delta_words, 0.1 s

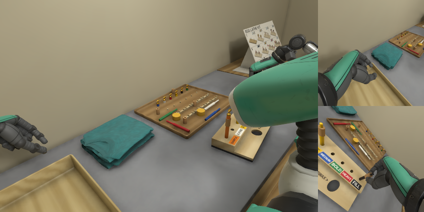R 390 379 809, -2 100 5, -89 -4 45, 2, tips 17 35 123, 16 58 126, 7 45 62, -10 43 56, -22 42 51. L -306 298 389, 53 82 23, 39 1 -92, 11, tips 15 -28 125, 15 -65 125, 6 -44 74, -10 -40 66, -22 -39 60. Base. Camera 489, -3 48 88, 100 7 0

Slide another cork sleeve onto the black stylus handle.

R down 5 away 1 tipaway 0 close 2t501514495i503484494m500500500r500500500l500500500 L away 1 tipaway 0 close 1t500500500i500500501m500500500r500500500l500500500 B500500500
